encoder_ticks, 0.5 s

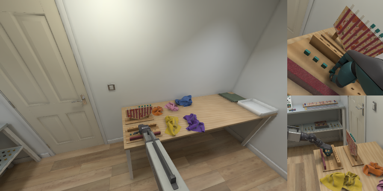R joints -1 72 80 -1 -31 1, 709 24 827, 8 0 -100, 100 1 8, 0, tips 15 36 122, 16 59 121, 7 37 87, -8 31 78, -18 32 70. Torso joints 690. Base. Camera 42 150 1694, 83 -20 -51, -23 -97 0
2038,2869,80,2037,1697,2062,0,15,36,122,16,59,121,7,37,87,-8,31,78,-18,32,70,690,0,0,2048

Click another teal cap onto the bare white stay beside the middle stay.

2038,2869,78,2036,1697,2063,0,15,42,122,15,68,123,6,36,86,-8,31,77,-18,33,71,690,0,0,2048
